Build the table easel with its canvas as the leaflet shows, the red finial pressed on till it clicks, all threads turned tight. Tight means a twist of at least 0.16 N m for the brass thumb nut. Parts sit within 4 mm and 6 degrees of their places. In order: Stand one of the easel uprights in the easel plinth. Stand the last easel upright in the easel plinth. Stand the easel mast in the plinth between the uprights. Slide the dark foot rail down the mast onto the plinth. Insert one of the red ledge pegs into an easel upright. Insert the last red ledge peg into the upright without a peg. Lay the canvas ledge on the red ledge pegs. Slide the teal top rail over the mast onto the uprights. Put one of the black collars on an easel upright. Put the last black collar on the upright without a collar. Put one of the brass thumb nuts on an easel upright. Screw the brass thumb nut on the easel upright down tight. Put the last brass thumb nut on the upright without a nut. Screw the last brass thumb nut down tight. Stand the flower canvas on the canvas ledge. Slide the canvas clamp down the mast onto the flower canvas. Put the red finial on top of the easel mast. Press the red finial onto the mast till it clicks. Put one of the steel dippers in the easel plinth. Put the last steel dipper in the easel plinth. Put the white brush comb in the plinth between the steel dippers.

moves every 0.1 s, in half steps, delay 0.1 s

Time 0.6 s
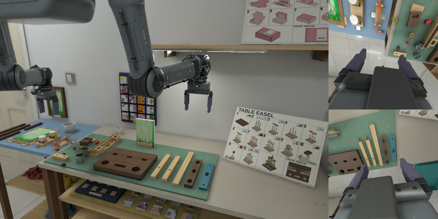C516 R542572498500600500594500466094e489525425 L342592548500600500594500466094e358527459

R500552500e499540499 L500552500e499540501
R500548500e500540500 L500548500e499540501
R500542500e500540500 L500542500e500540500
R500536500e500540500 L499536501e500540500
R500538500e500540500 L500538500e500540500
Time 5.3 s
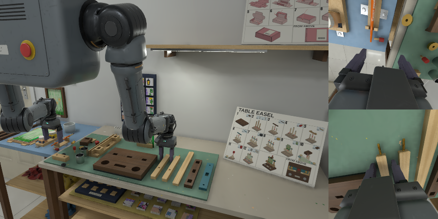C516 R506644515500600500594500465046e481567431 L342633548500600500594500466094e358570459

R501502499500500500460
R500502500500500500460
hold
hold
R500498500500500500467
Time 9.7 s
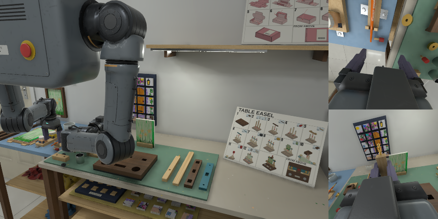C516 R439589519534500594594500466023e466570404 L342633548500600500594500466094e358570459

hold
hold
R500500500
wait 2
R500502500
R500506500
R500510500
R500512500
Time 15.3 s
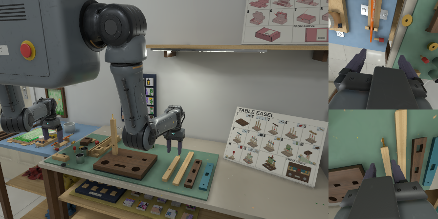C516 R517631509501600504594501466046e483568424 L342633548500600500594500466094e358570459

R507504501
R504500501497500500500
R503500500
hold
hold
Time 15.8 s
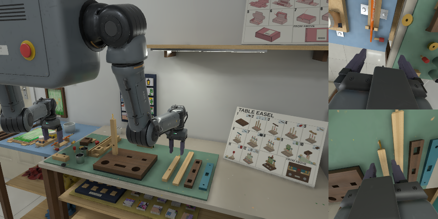C516 R519632510500600500594500466046e485567427 L342633548500600500594500466094e358570459

hold
R500526500
R500550500
R500556500
R500548500
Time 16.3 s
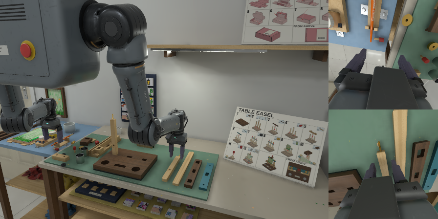C516 R519639510500600499594500466046e487567427 L342633548500600500594500466094e358570459

R500528500
hold
R500500500
R500500500501500499460
R500500500500500500460
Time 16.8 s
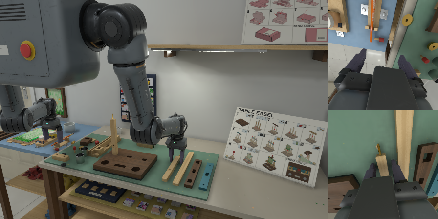C516 R519645510500600500594500466046e488567428 L342633548500600500594500466094e358570459

R500500500500500500460
R500500500
R500500500500500500460
R500500500500500500472
hold
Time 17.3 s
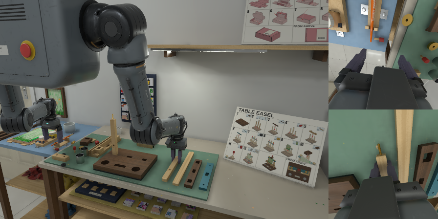C516 R519645510500600500594500466023e488567428 L342633548500600500594500466094e358570459

hold
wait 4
R499474499
R499452499
R494452500507500499500
R492460503516500496500
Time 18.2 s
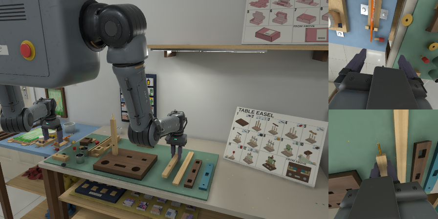C516 R519638510501600501594500466023e487567427 L342633548500600500594500466094e358570459

R486460500523500492500
R480454500530500487500
R477448500534500489500
R476446501534500489500
R477444503535500487500
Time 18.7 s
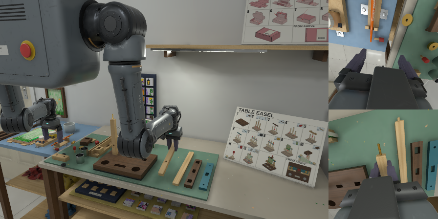C516 R514625510510596527594500466023e481570411 L342633548500600500594500466094e358570459

R479444501535500487500
R477446500534500489500
R476444501535500487500
R477442500535500487500
R477444500534500489500
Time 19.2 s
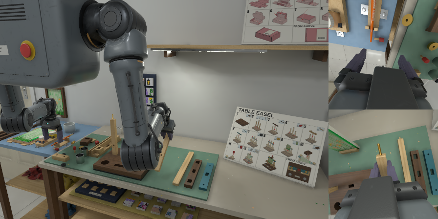C516 R508609510521579557594500466023e487568390 L342633548500600500594500466094e358570459

R477446500534500489500
R476448498534500486500
R477456497534500486500
R477464497533500487500
R473468496530500490500
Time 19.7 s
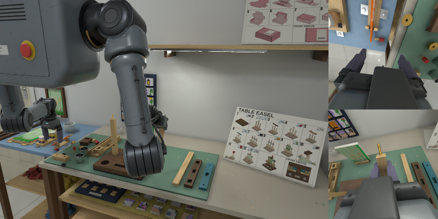C516 R501595510529554579594500466023e490564378 L342633548500600500594500466094e358570459

R466472494527500490500
R456474490528500489500
R448478487531500489500
R445486487534500489500
R445490487535500487500
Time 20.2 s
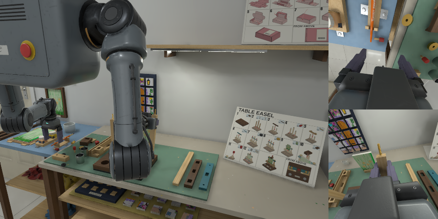C516 R490588507533526591594500466023e483562371 L342633548500600500594500466094e358570459

R451490487534500489500
R460492489527500490500
R473502493517500494500
R486510497508498497500
R496512499
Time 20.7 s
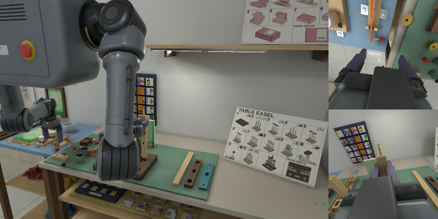C516 R479587504535501594594500465023e476562370 L342633548500600500594500466094e358570459

R500512500500500500500
hold
hold
hold
hold
hold
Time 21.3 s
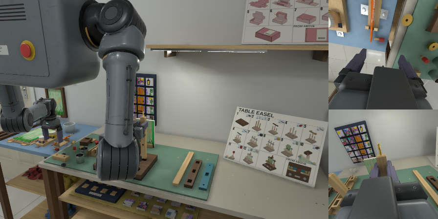C516 R479589504534500594594500466023e475562371 L342633548500600500594500466094e358570459

R500502500
R501504499
R501508499
R500512500
R500514500
R500514500
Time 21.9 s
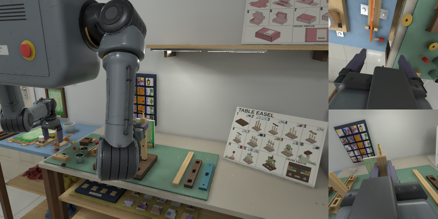C516 R479591504534500594594500466023e475562371 L342633548500600500594500466094e358570459

R500518500
R500522500
R500520500
R500516500
R500510500
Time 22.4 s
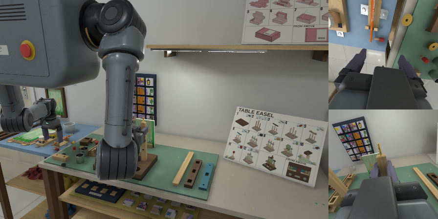C516 R479596504534500594594500466023e474563373 L342633548500600500594500466094e358570459

hold
hold
R500502500499500499514
hold
hold
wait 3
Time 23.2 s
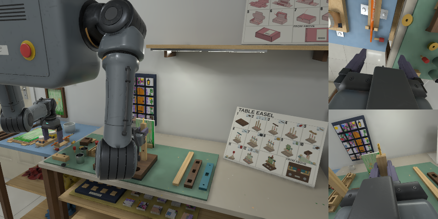C516 R479597504534500594594500466031e474563373 L342633548500600500594500466094e358570459

hold
hold
hold
hold
hold
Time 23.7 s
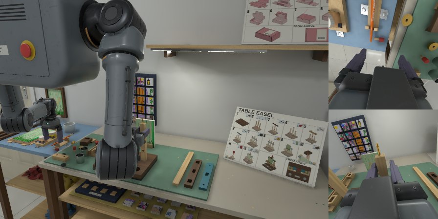C516 R479597504534500594594499466037e474563373 L342633548500600500594500466094e358570459

hold
hold
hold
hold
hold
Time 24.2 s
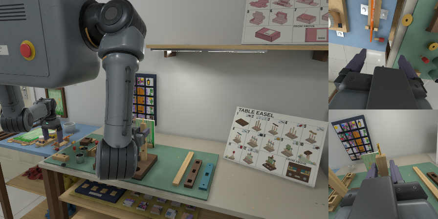C516 R479597504534500594594499466037e474563373 L342633548500600500594500466094e358570459

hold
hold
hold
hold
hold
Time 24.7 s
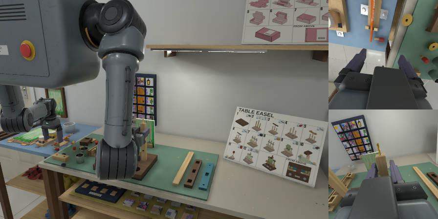C516 R479597504534500594594499466037e474563373 L342633548500600500594500466094e358570459

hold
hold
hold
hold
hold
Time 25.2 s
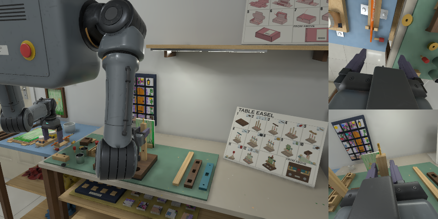C516 R479597504534500594594499466037e474563373 L342633548500600500594500466094e358570459

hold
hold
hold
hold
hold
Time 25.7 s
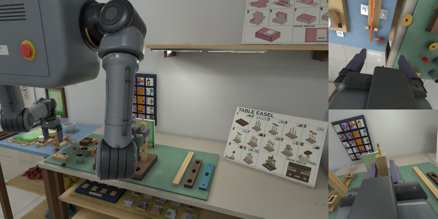C516 R479597504534500594594499466037e474563373 L342633548500600500594500466094e358570459

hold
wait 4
R493498482
R486498463
R485502456
R486502460
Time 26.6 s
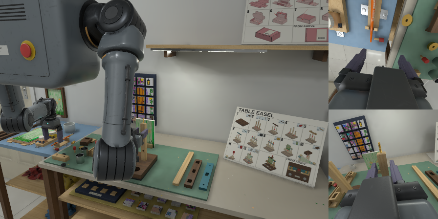C516 R477597499534501594594499466037e474562370 L342633548500600500594500466094e358570459

R492498477
hold
hold
hold
hold
B496502500
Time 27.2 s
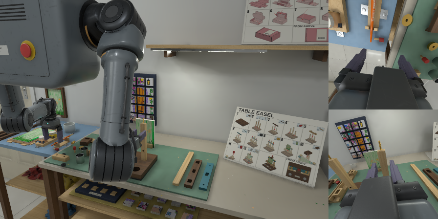C516 R475597495534500594594499466037e473560366 L342633548500600500594500466094e358570459

B486508500
B473515500
B462521500
B456525500
B456525500
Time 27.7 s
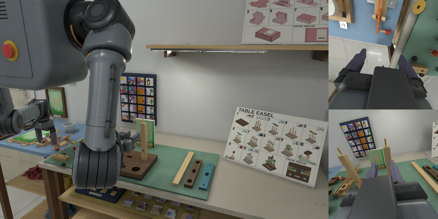C516 R466597487534500594594499466037e464560358 L333633540500600500594500466094e349570451

B462521500
B474514500
B488506500
hold
hold
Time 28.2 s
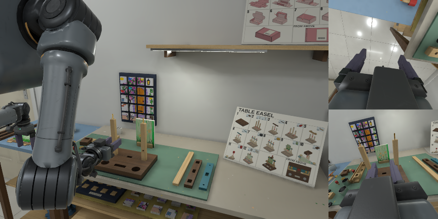C516 R450597473534501594594500466037e449560345 L317633526500600500594500466094e333570438

hold
hold
hold
hold
R518510507490500504506
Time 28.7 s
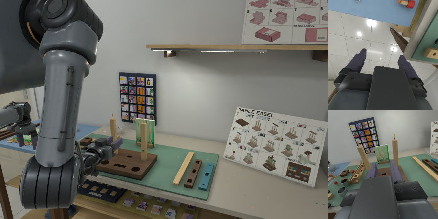C516 R451597474534500594594499466037e449560345 L318633527500600500594500466094e334570438

R540520514479500507500
R556524520472500508500
R564530524467500513500
R566532524465500513500
R565530523465500513500
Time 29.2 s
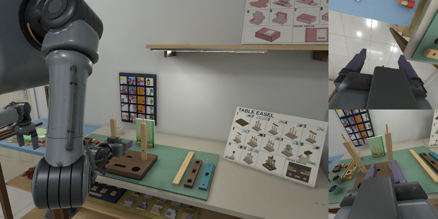C516 R463603478534522592594500466043e456560346 L318633527500600500594500466094e334570438

R564532522465500513500
R564532522463500514500
R565530520463500514500
R565530520465500513500
R565532520465500513500
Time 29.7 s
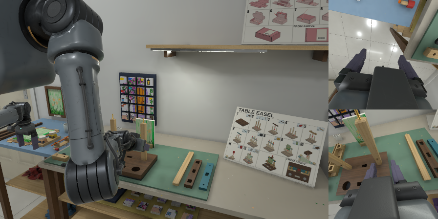C516 R481611484528555578594500466043e468562353 L318633527500600500594500466094e334570438

R565530520465500513500
R564528519465500513500
R565530517465500513500
R564530516463500514500
R562528517463500514500
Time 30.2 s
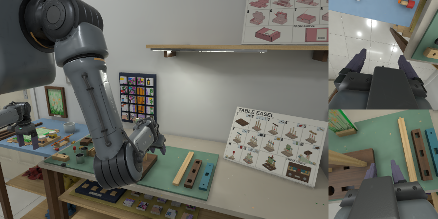C516 R499620489521581555594499466043e477565370 L318633527500600500594500466094e334570438

R561526519465500513500
R561526516465500513500
R561526516465498513500
R559524517465498513500
R555520516466500511500
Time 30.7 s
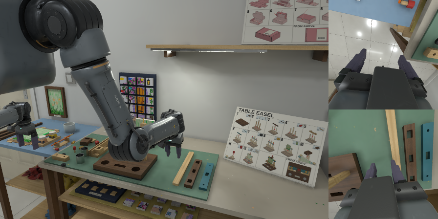C516 R517627494509596525594500466043e479564401 L318633527500600500594500466094e334570438

R549518513470500510500
R535514507479500507500
R523508503487500504500
R513506499492502503500
R507504499
